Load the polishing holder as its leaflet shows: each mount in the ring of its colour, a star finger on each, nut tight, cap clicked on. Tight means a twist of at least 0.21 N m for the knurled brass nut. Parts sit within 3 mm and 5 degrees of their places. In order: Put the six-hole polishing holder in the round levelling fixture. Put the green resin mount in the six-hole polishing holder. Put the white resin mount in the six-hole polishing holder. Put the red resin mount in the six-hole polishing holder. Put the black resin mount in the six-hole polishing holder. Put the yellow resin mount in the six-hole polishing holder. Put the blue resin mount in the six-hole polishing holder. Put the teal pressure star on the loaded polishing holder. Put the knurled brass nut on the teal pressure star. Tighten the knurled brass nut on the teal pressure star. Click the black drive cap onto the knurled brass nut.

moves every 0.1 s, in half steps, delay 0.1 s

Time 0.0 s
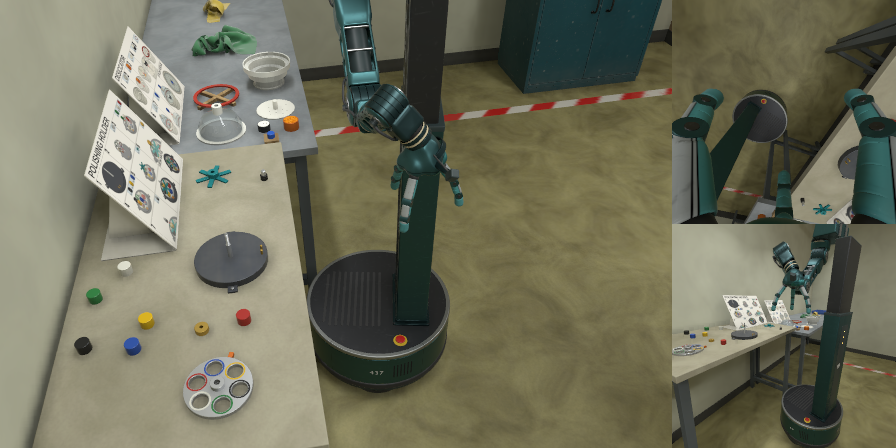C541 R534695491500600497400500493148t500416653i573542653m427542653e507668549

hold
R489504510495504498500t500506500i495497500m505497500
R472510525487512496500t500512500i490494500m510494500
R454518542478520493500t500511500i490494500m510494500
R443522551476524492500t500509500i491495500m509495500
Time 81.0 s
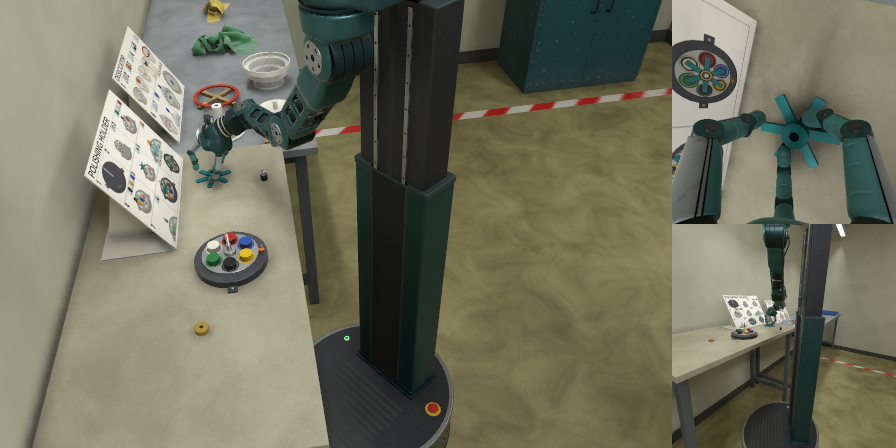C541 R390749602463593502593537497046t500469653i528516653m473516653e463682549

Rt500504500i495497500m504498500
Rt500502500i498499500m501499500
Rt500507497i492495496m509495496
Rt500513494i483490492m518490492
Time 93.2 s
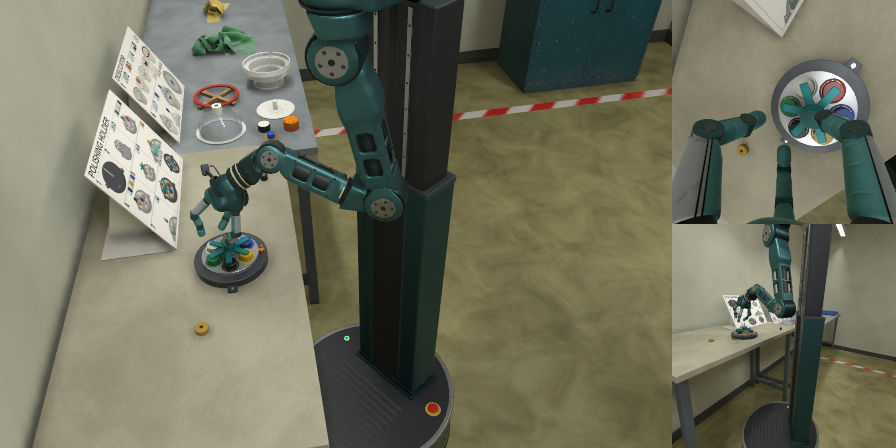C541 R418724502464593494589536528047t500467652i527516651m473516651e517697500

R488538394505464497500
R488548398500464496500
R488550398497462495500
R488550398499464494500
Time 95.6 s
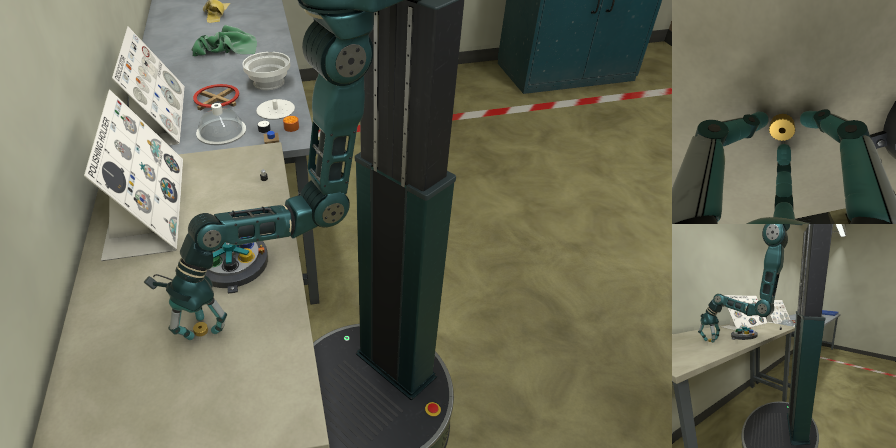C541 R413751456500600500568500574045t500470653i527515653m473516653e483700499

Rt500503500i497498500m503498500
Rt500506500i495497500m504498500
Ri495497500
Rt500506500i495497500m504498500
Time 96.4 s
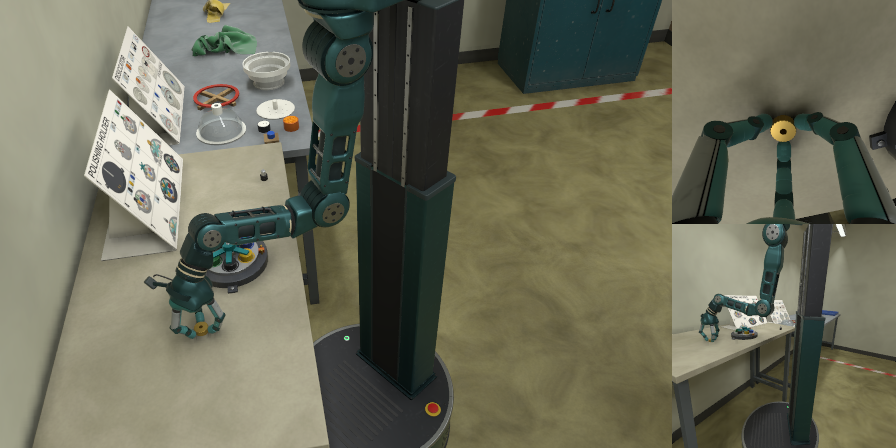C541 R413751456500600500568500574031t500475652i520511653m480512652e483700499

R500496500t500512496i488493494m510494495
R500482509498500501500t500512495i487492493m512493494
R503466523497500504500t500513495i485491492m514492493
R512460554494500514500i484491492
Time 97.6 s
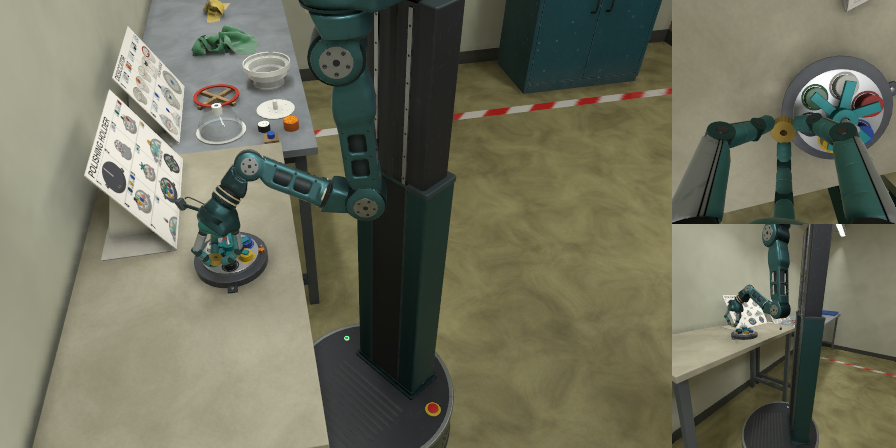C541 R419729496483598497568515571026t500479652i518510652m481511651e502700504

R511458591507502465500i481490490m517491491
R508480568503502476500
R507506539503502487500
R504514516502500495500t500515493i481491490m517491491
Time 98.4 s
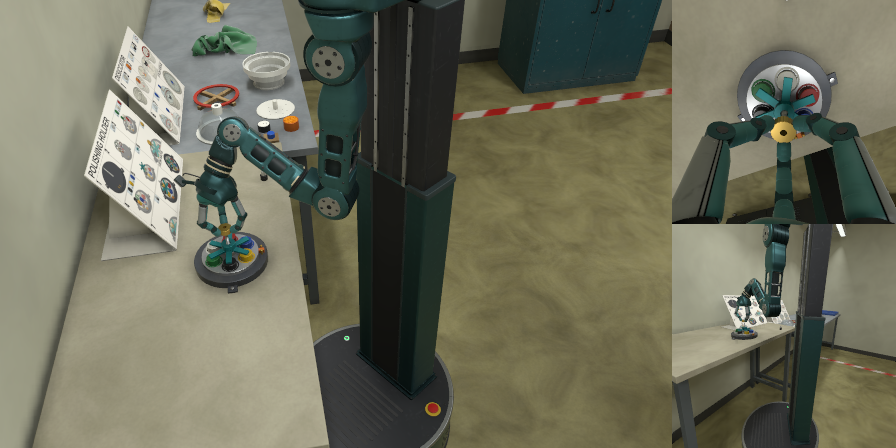C541 R421726511500600500570500571026t500479652i518510652m481511651e489700506

R500502500i481491490m518491491
R500506500502500499500i481491490m518492491
R500512500i481491490m518492491
R500518500i481491490m518492491
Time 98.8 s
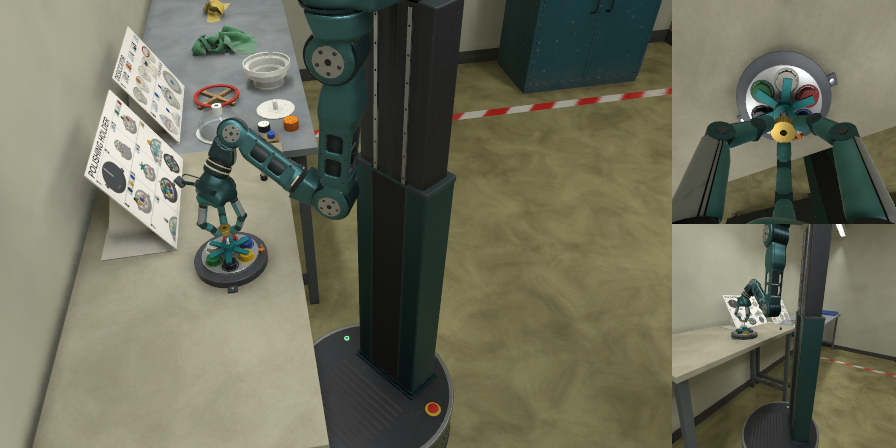C541 R421727511500600501570500571026t500479652i518510652m481511651e489700506

R500526500t500516493i480491490m518492491
R501528502i480491490m518492491
R501526502i480492490m518492491
R500520500i480492490m518492491
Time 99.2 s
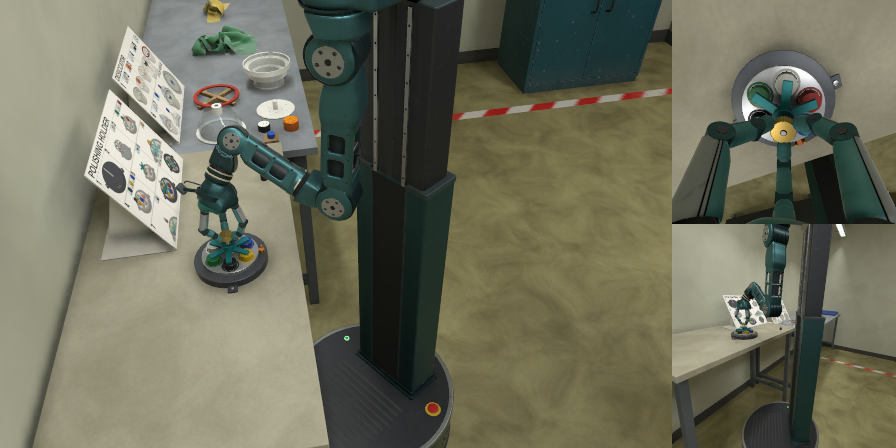C541 R421733511500600500570499571026t500479652i518510652m481511651e491700505

R500512500i481492490m518492491
Ri481492490m517492491
Rt500515493i481492490m518492491
Ri481492490m517493491
R500500500499506498500i481492490m518493491
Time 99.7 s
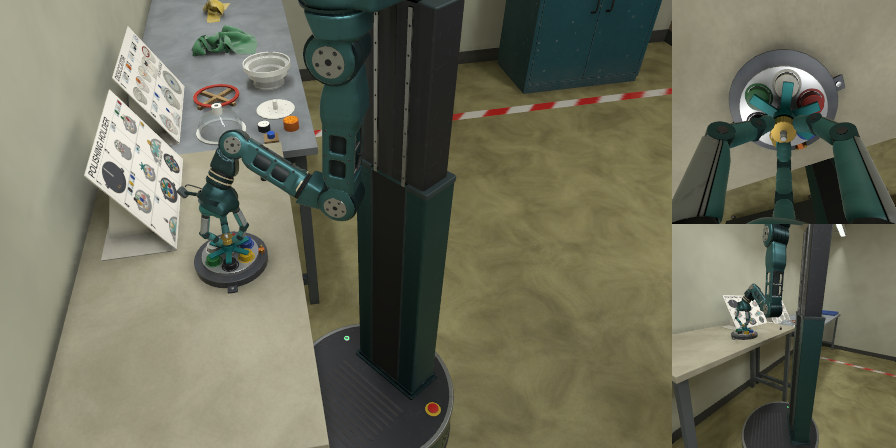C541 R421734511500600500570500571026t500479652i518510652m481511651e492700505

R500500500499540498500i480492490m518493491
R500500500500578500500i480492490m518493491
R500500500501600502500i480492490m518493491
R500500500501598502500t500516493i480492490m518493491
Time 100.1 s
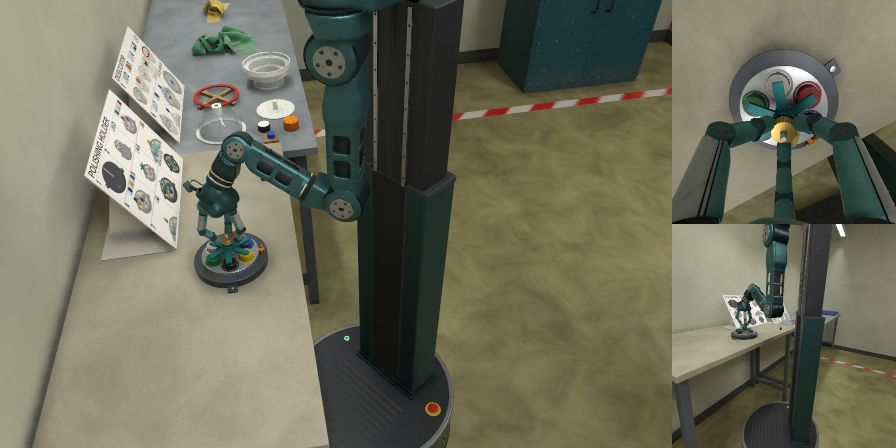C541 R421734511501600500594500533026t500479652i518510652m481511651e497700504

R500500500501562502500i480493490m518493491
R498500501500524500500i480493490m518493491
Ri480493490m518493491
Ri480493490m518493491
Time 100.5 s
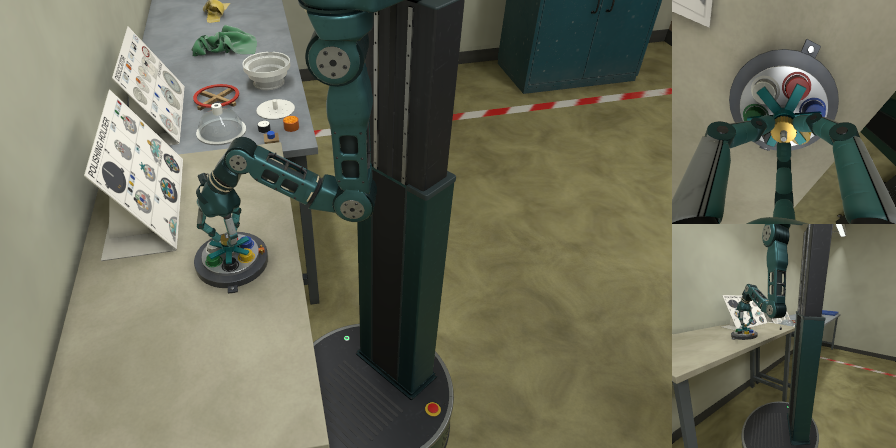C541 R421734511500600500600500506026t500479652i518510652m481511651e500700504

Rt500512495i485495493m514495494
Rt500504498i495498498m505498498
Rt500499500i501500500m499500500
Rt500499500
Rt500498500i501501500m499501500
Rt500498500i502501500m499501500
Rt500494500i506503500m495503500
Rt500488500i511506500m488507500
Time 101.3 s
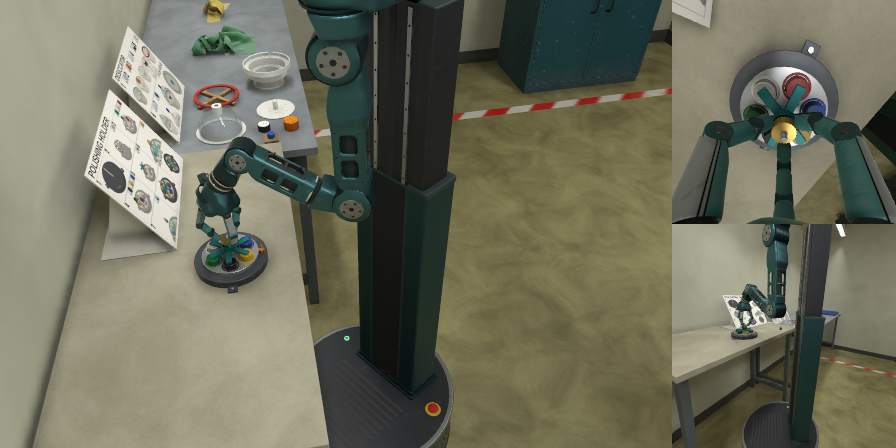C541 R421734511500600500600500506032t500476652i521512652m478513652e499700504

Rt500487500i511507500m488507500
Rm492504500
hold
hold
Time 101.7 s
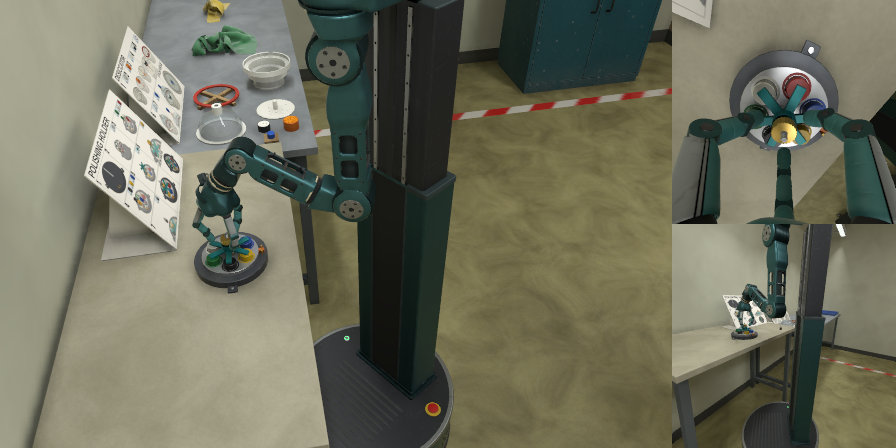C541 R421734511500600500600500506058t500463652i532518652m467519652e499700504

R502502499
R504504500499492507500m500500501
R510506502497482513500
R515506503497478515500
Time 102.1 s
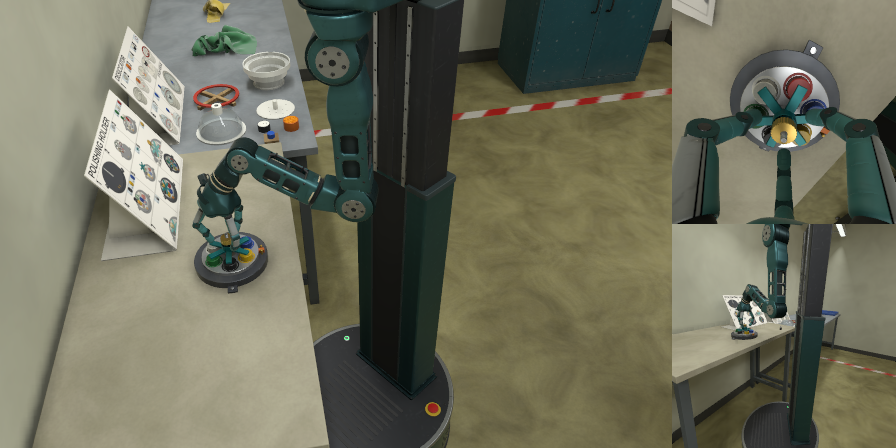C541 R421735511497600499600503510059t500462652i533519652m467519652e501700504

R515506503497476517500
R513508503497476517500
R512508505498478514500
R516504519498486510500
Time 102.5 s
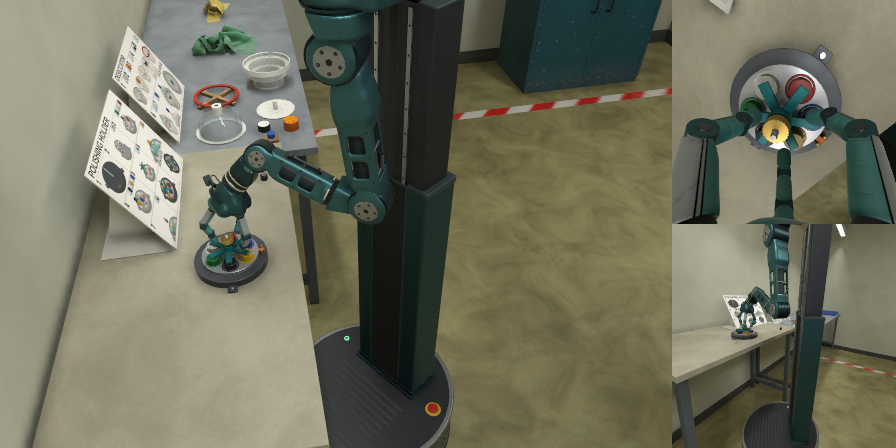C541 R424736512485599495595515528059t500462652i533519652m467519653e510699499

R521502532
R524500533
R526502525t500504500
R531502511t500506500
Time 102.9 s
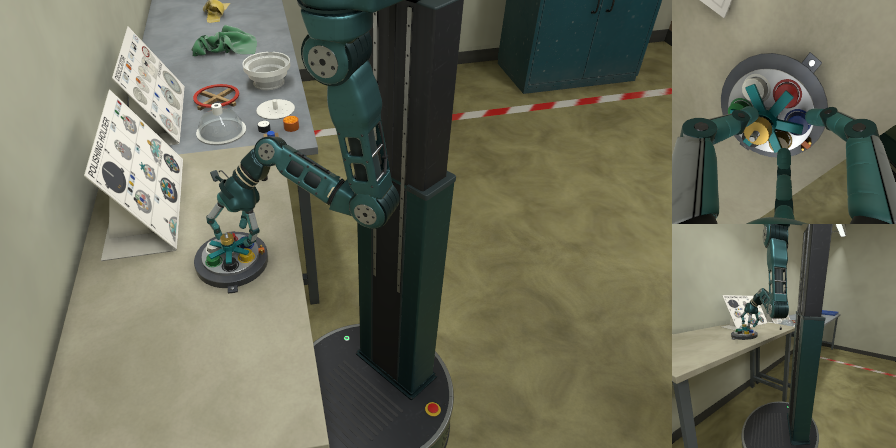C541 R427736518483598495594518530063t500456653i533519652m467519653e511698495

R532500497t500508499
R533500481t500509499
R530502467t500508499
R520502452t500505499
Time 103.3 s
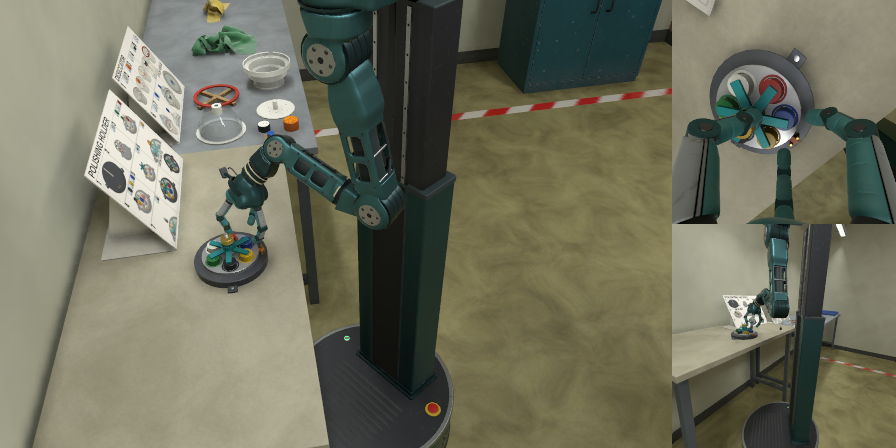C541 R432736519482598496594518528058t500464652i533519652m467519653e513697493

R508502449t500498501
R491502460t500493501
R478502475t500492502
R470502493t500491501
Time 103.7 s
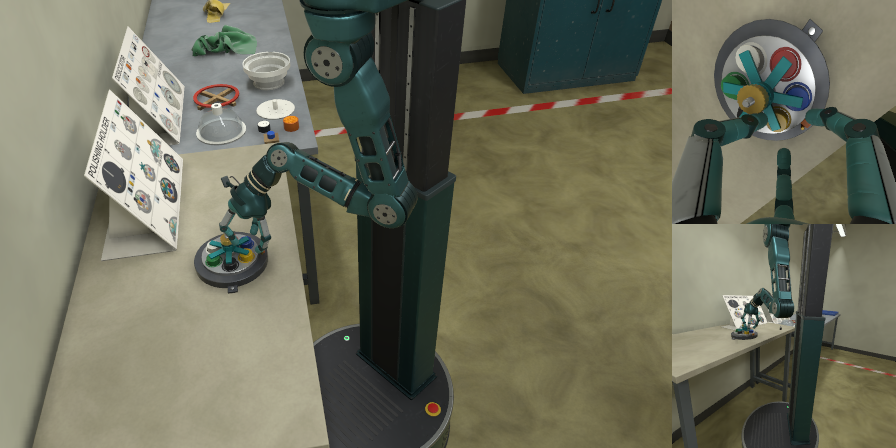C541 R434736510483598495594517530055t500469651i533519652m467519653e519696494

R467500506t500490502
R469500518t500490502
R469498532t500490502
R479500542t500495501
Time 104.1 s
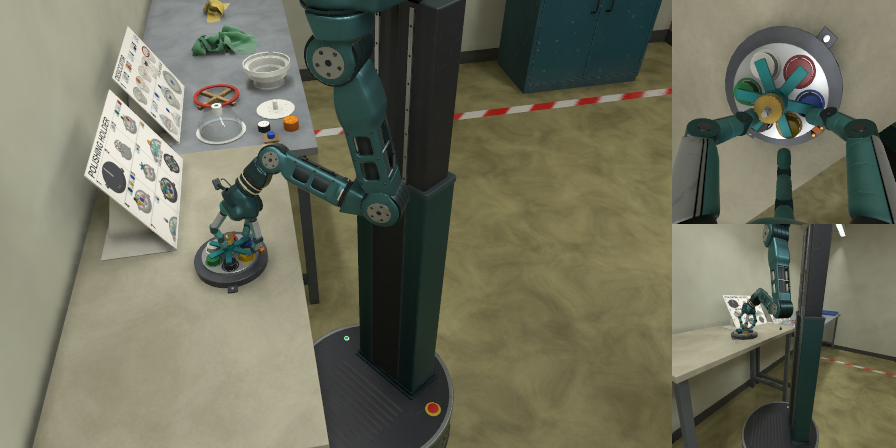C541 R428737510483598494593518531063t500456653i533519652m467519653e514698497

R493500544t500501500
R511500535t500503500
R521498523t500505499
R526500507t500505499
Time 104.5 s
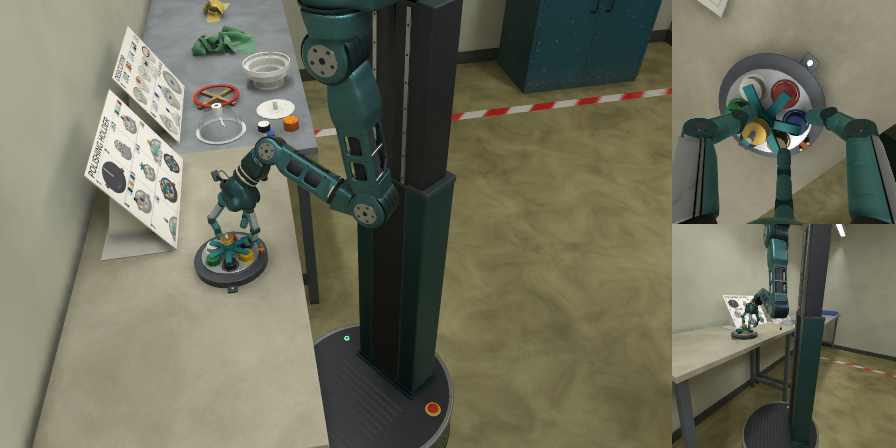C541 R428736518483598494594518530064t500455654i533519652m467519653e511698495

R529502494t500507499
R528502481t500509498
R530502467t500510498
R523502452t500509498
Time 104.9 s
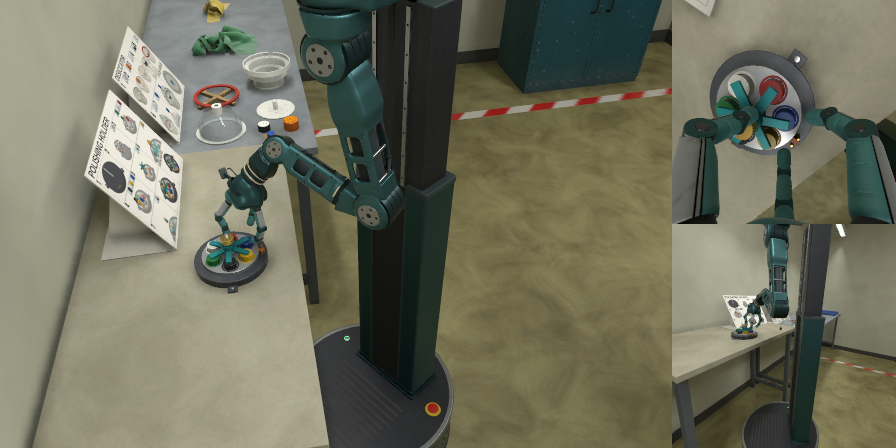C541 R432736519482598496595518527059t500462652i533519652m467519653e515697492

R515502441
R494500449t500495502
R479502468t500493502
R469502491t500493502
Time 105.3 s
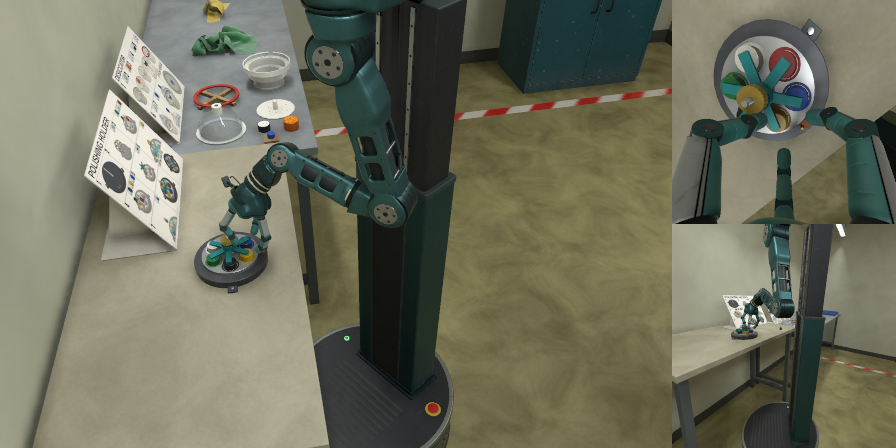C541 R433737509483598495594517530056t500467651i533519652m467519653e519696495

R468500507t500493501
R472498521t500493502
R474498533t500493501
R484500539t500499500
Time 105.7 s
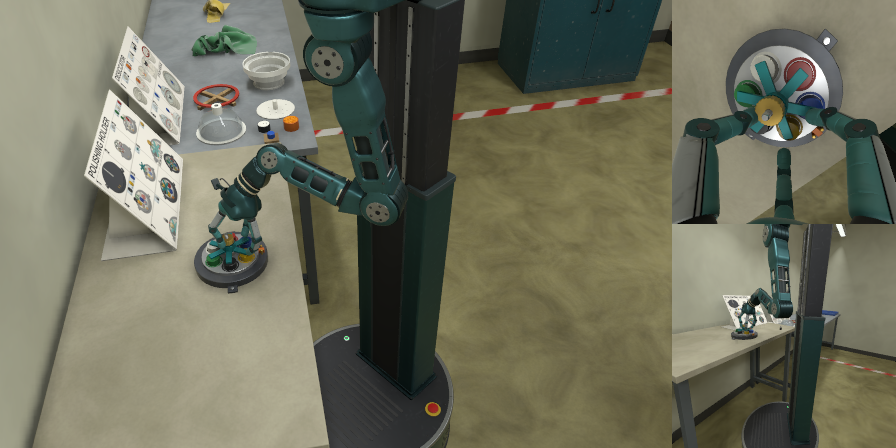C541 R427737511483598494594517531063t500456653i533519652m467519653e513698497

R496502540t500503499
R511502535t500505499
R522500525t500507499
R529498508t500507499
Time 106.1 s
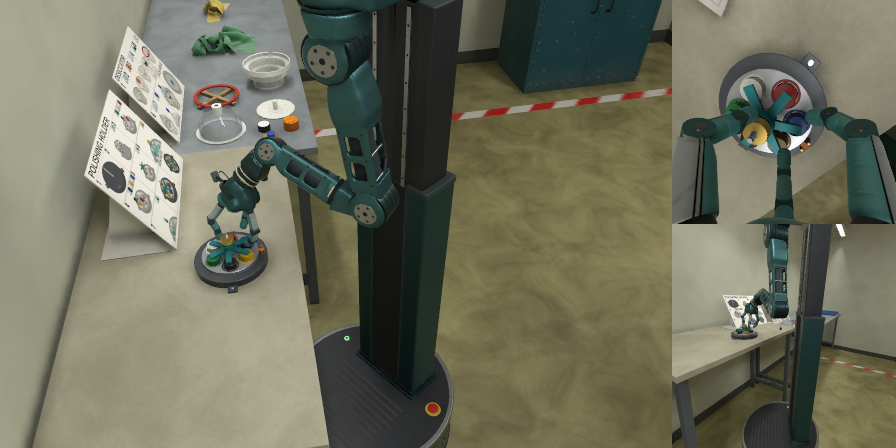C541 R427737518483598494594518530063t500456653i533519652m467519653e511698496

R531500495t500508499
R530500480t500509499
R527500466t500508499
R520502452
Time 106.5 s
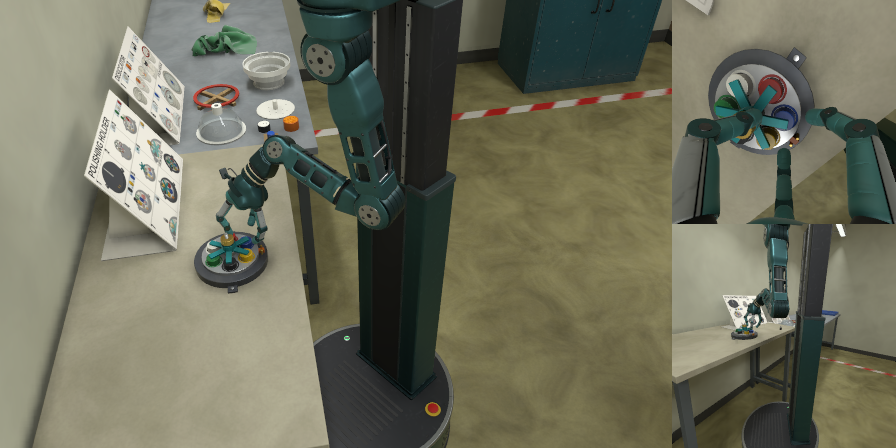C541 R432737519483598496594518528058t500465652i533519652m467519653e513697493

R509502448
R491502460t500493502
R477500476t500492502
R470500493t500491502
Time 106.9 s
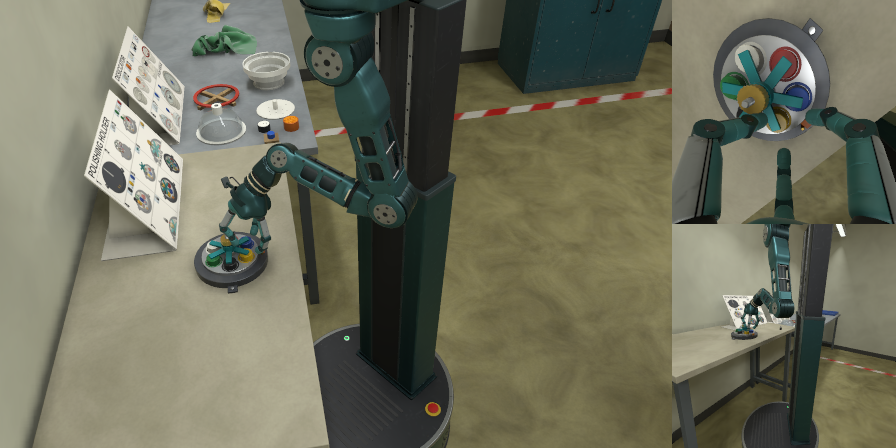C541 R433737509484599495594517530055t500469651i533519652m467519653e519696495

R467500506t500490502
R469498518t500489502
R471498531t500489502
R479500529t500495500
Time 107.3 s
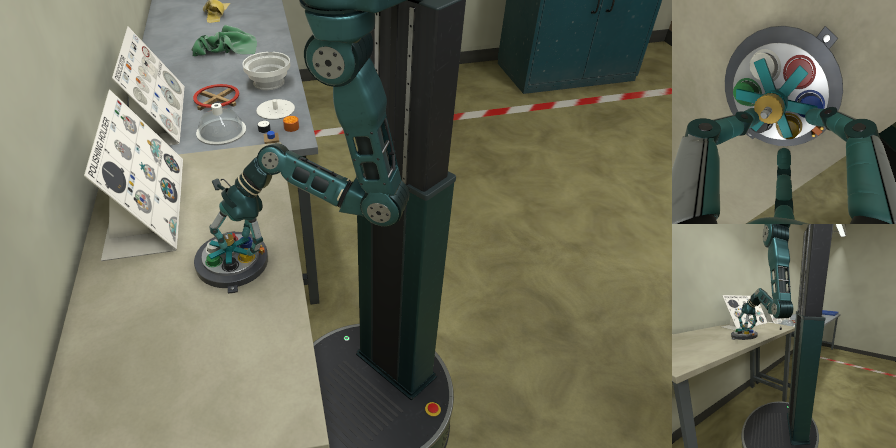C541 R428737510484598494593517531062t500458653i533519652m467519653e516697497

Rt500501500
Rt500502499
Rt500504499
Rt500505499
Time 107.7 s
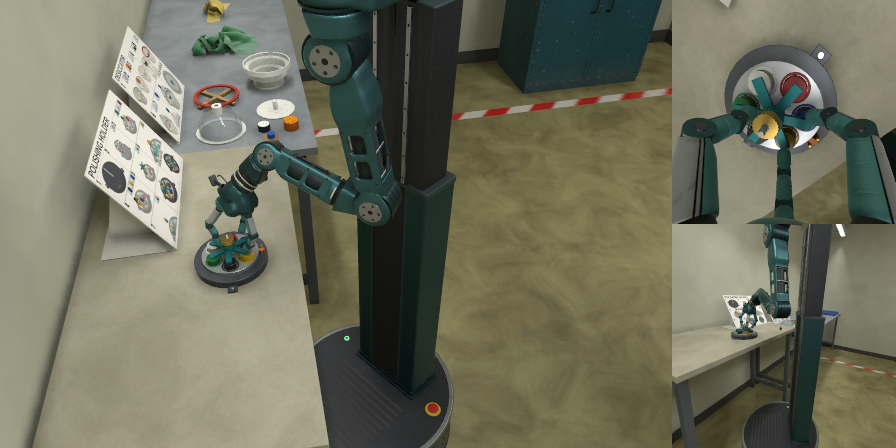C541 R426737513483598494594517530064t500455653i533519652m467519653e512698497

Rt500507499
R502500508t500508499
R504500521t500508499
R508500529t500509499
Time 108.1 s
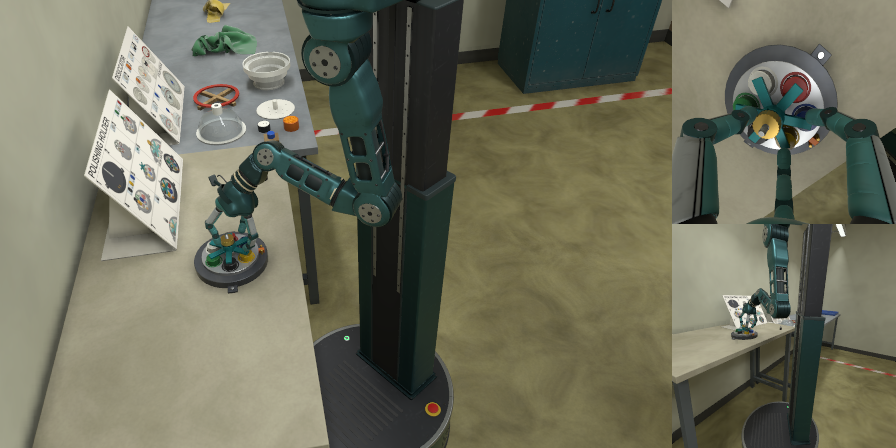C541 R426737513483598494594518530063t500456653i533519652m467519653e512698497

R517500529t500510498
R525500519t500511498
R531500504t500511498
R532500488t500510498
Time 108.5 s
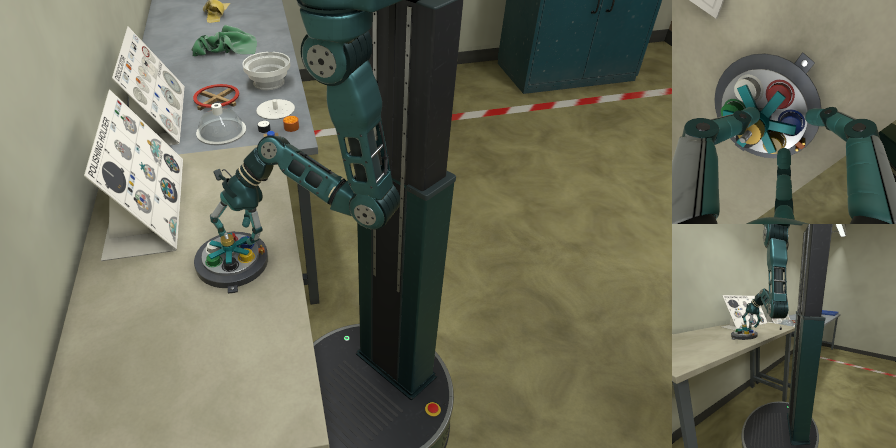C541 R429737519483598495594518529060t500462652i533519652m467519653e512698494

R531500473t500508499
R523500461t500503499
R511500456t500498501
R497502463t500494501
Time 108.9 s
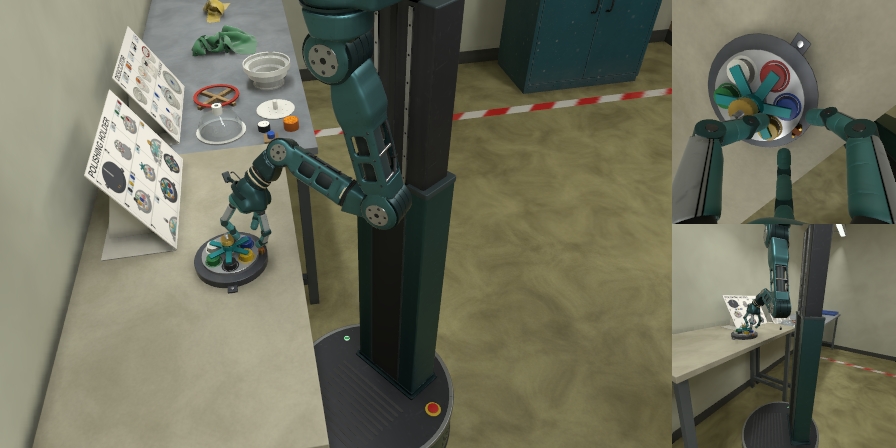C541 R434737513483598495594517529053t500471650i533519652m467519653e518696493

R484502472t500493502
R475500486t500491502
R470500498t500489503
R467500510t500487503
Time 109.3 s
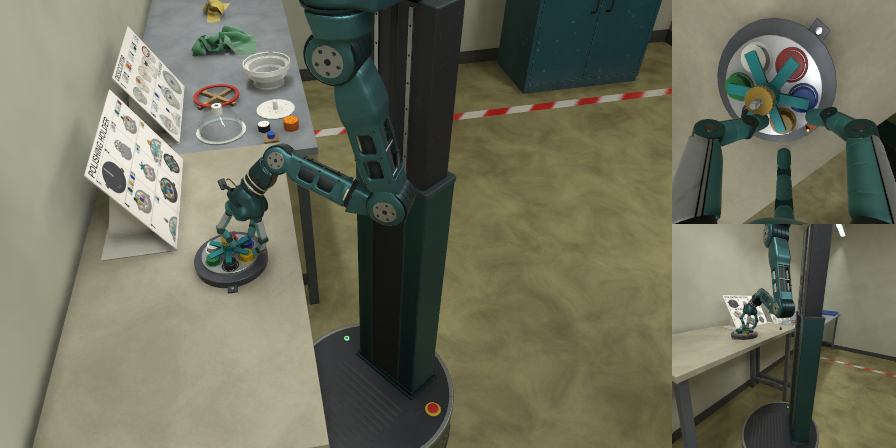C541 R432737509484599494594517530054t500470650i533519652m467519653e519696495

R467500524t500487503
R471498540t500488502
R485500546t500496500
R502500539t500501499
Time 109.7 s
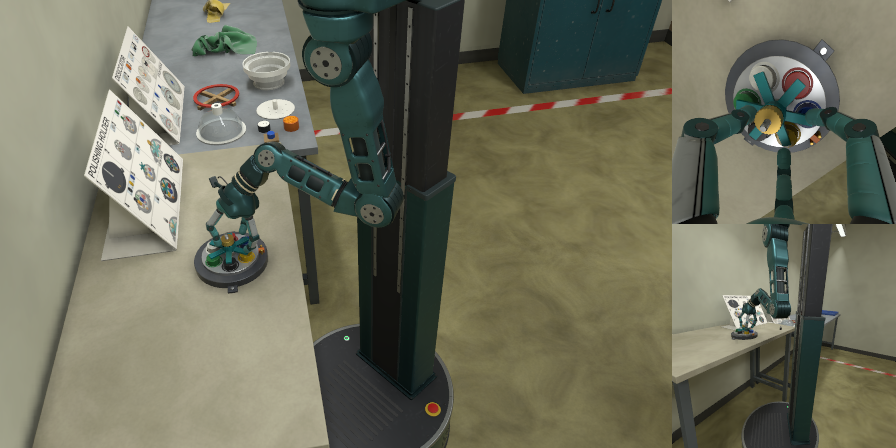C541 R426737513483598495594517530064t500455654i533519652m467519653e513698497

R516500528t500503499
R525498514t500504499
R528500502t500506499
R528500488t500508499
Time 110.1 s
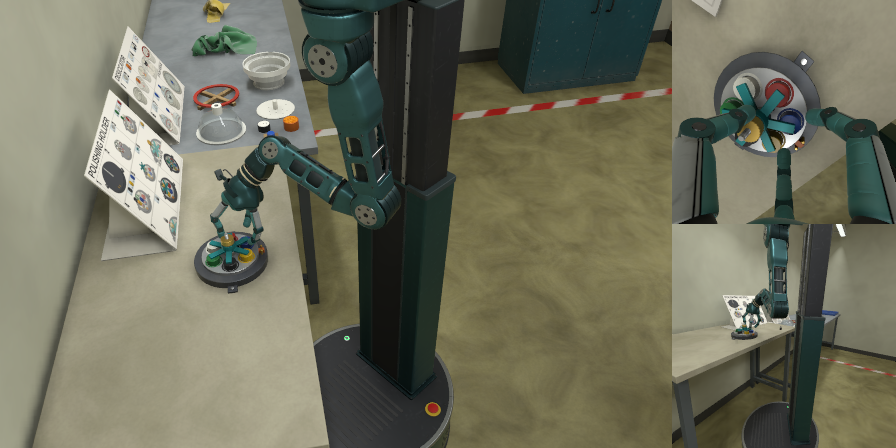C541 R429737519483598495594518529065t500453653i533519652m467519653e512698494

R529500474t500510499
R529502460t500512499
R522502446t500510498
R510502436t500506499
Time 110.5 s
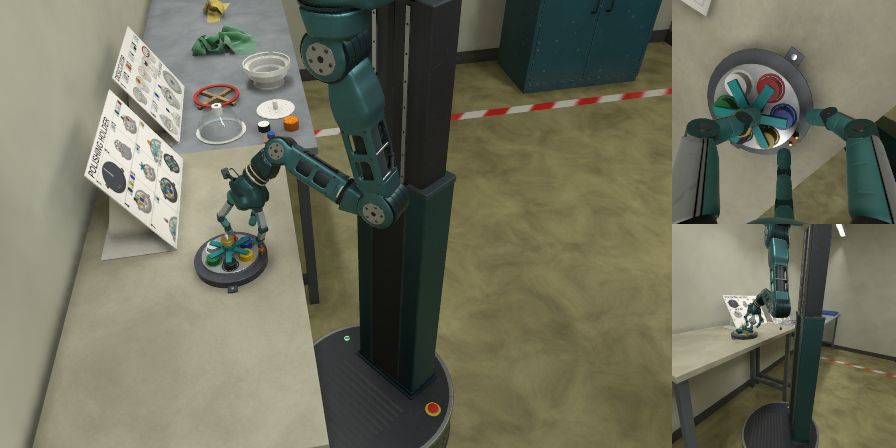C541 R434737516483598495595517527054t500470650i533519652m467519653e518696492

R490500449t500496501
R471502470t500493502
R460502487t500494501
R465500507t500495501
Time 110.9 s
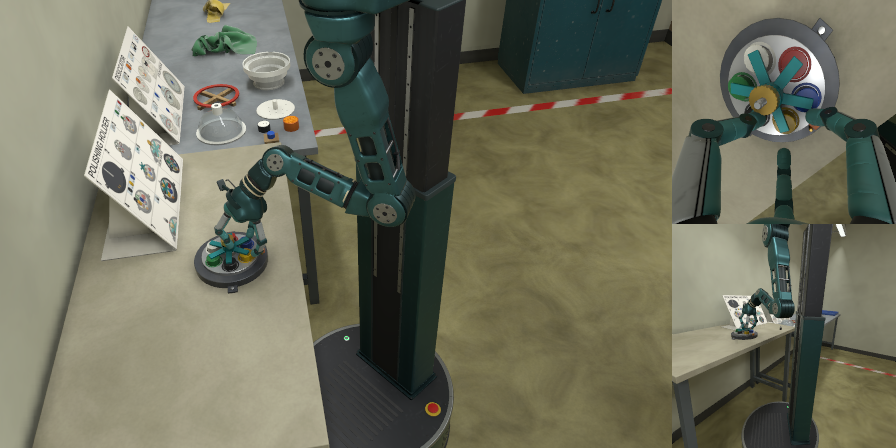C541 R429737508484599495594517530057t500465652i533519652m467519653e517697497

R477498525t500496501
R486500539t500497501
R487500545
R499500541t500503499
